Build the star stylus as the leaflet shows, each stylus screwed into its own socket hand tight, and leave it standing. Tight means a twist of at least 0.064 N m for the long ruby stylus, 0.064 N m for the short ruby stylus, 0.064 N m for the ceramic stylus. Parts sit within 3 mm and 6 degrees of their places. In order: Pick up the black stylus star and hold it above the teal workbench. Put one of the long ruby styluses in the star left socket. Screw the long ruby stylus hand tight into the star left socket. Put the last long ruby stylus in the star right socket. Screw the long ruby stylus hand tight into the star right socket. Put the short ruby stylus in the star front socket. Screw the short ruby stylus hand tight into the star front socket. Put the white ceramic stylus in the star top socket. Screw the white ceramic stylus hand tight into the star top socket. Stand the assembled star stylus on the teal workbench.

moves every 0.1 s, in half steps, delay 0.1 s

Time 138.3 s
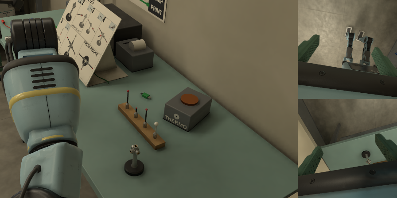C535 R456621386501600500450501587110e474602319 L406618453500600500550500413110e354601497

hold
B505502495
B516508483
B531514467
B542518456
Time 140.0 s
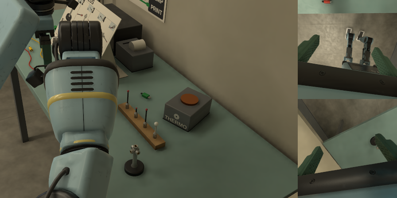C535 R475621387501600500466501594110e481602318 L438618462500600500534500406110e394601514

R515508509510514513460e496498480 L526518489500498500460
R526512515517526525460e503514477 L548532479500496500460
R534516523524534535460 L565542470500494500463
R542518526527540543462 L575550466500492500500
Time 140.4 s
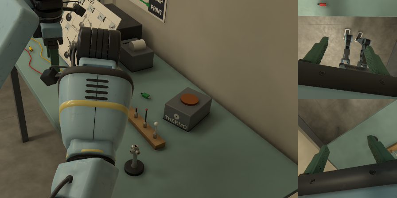C535 R479623390487599510481488597073e481603315 L445623459500600500536500407069e398601513

R542518528525542548500 L578554464500492500500
R542518528522540551500 L578554464502492499500
R543516529520538552500 L580554463501492497500e556510463
R544514527517536556500 L580556463499492498500e555512461
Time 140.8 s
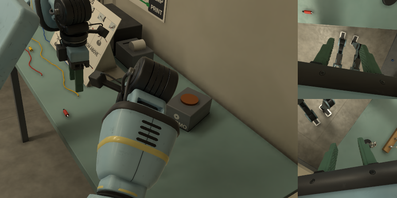C535 R488627396460585534518471594042e485614312 L462634451499600500542501409054e411604506

R543514525514532557500 L581554465499492498500e554516459
R546514526510530559500 L581554465499492498500
R546512526509528561500 L581554465501492497500
R545510524509522561500 L581554465502492499500
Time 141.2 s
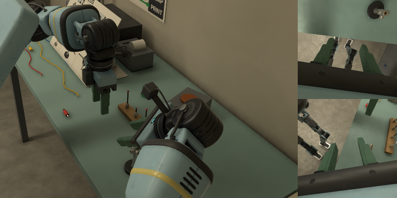C535 R498629402439558554552478583042e488625313 L479646443500600500547500412054e423608497

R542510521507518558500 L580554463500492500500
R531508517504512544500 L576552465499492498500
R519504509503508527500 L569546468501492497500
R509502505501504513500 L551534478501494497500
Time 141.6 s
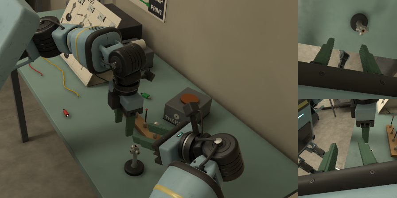C535 R506631406429530563566498575042e490635319 L496658435499600500553500415054e435614484

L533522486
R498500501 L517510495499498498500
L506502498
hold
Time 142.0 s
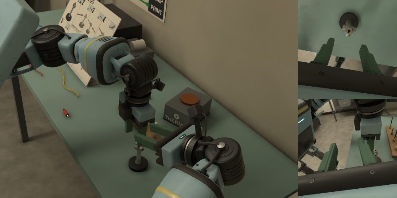C535 R507631406428528564567500574042e490637320 L502662433500600500555500416054e440617477

hold
hold
L508500509
L520500522500502500500
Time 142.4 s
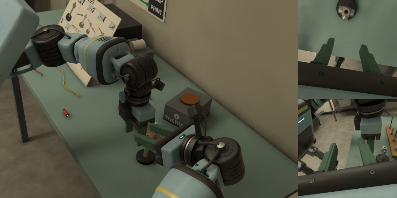C535 R507631406429528564567500574042e490637320 L502662433500600500555500416054e440617477

L533502536500504500500
L539502546500506500500
L535502541
L523500529502504499500
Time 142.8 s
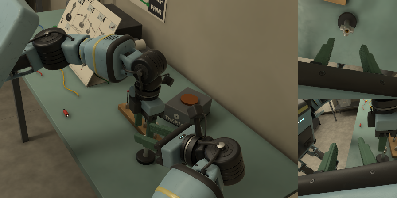C535 R507631406429528564567500574042e490636320 L510662441500600500552500415054e441618475

L513500514
hold
L500500500500500500500
hold
L500500500
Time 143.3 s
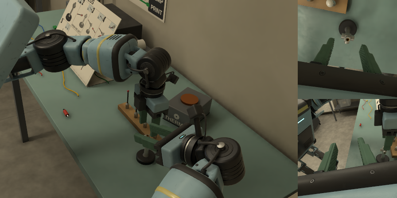C535 R507631406429528564567500574042e490636320 L512662444500600500551500414054e442619473

L499508498
L499516498
L500526500500498500500
L502534499
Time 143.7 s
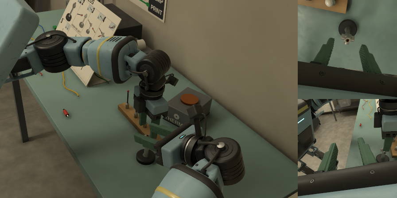C535 R507631406429528564567500574042e490636320 L512664443500600500551500414054e442620474

L502538499
L500534500
L500524500
L500516500
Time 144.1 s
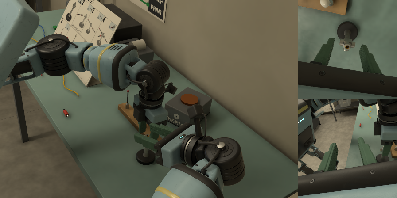C535 R507631406429528564567500574042e490636320 L512672443500600500552500414054e442623475

L500508500
hold
hold
L500500500500500500487
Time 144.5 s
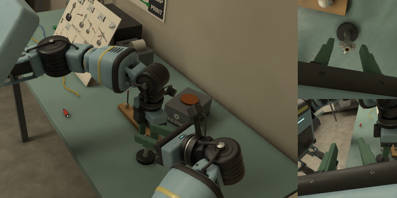C535 R507631406429528564567500574042e490636320 L512673443500600500552500414054e442624475

hold
hold
hold
L500500500500500500460
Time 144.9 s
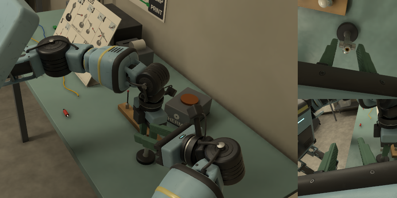C535 R507631406429528564567500574042e490636320 L512673443500600500552500414041e442625475

hold
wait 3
L500494500
L500484500
L500458500499504498500
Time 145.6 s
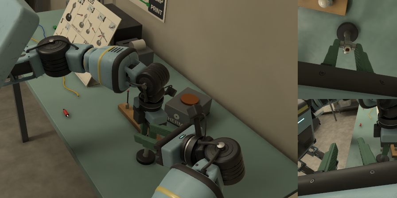C535 R507631406429528564567500574042e490637320 L512673443500600500552500414032e442624475

L500434500499508498500
L500412500499512498500
L498402494497518499500
L487404486496530495500e485448491
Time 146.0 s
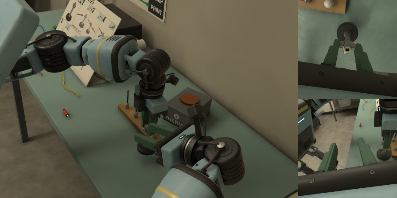C535 R507631406428528564567500574042e490636320 L512660443501600499547499412032e441619473

Re498496496 L472418475496546491500
L452436464496564485500
L437450451495578483500
L430456443496588480500
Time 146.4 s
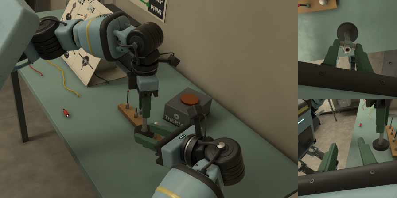C535 R507631406428528564567500574042e490636320 L506643438507600495515494401032e437609476

L431458440498588479500
L447464442500578480500
L467470444501564482500
L496482450501544487500
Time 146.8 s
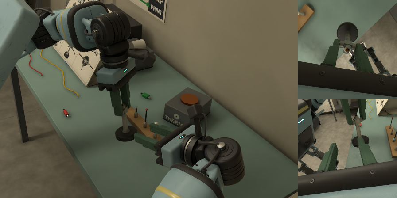C535 R506631406429528564567500574042e490636320 L492634426517597486453496412032e432607485

L520490456499524492500
L526496469498512496500
L520498481501506497500
L509498492
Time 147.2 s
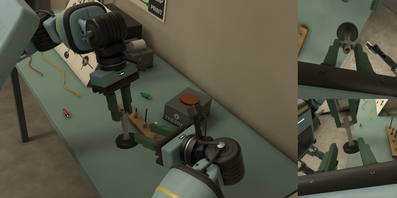C535 R507631406428528564567500574042e490636320 L494631417520596482434499425032e434607480

hold
hold
hold
R494502507500500500503
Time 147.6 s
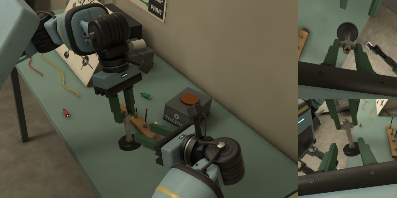C535 R507631406429528564567500574042e490636320 L495631416521596482433500426032e435607478

R488506514503500501500 L500498500
R478510525503500501497
R472514532
R468514533502500499500
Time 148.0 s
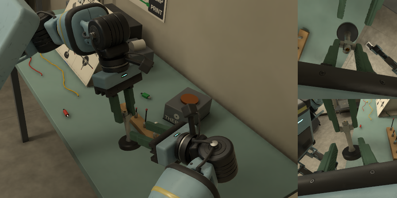C535 R503633410428527564567499575040e490637320 L496631416521596482433500426032e435607478

R468512533
R471510528
R475510524
R481508517
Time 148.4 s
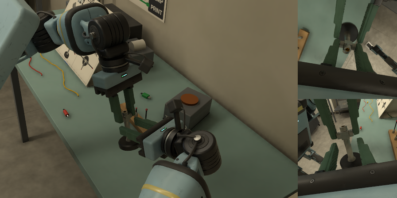C535 R497635416428526565567498575040e490640320 L495631416521596482433500426032e435607478

R488504512
R493502505
hold
hold
